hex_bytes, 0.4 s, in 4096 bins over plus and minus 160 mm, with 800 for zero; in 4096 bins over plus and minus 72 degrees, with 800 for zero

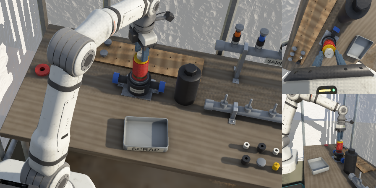R 72 1167 1080, 0 100 -1, 43 -1 -91, 40. Camera 1354, 5 79 61, 100 -6 0

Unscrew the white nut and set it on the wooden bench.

7F88047FB800804CFCA36
